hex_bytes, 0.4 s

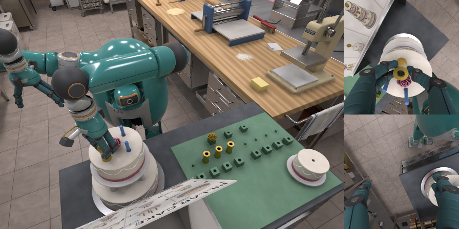R -490 489 558, 0 100 0, 100 0 8, 126, tips 0 -75 146, 12 74 147, -12 74 147. L -213 488 348, 2 100 -1, -84 2 55, 17, tips 0 18 145, 12 -15 146, -12 -17 146. Base. Camera 786, -2 71 71, 100 2 0

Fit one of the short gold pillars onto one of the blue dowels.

8008008008008008000008008008008008008008008008007FB80178C800800800D6C80089683380078681C80076F829800800800
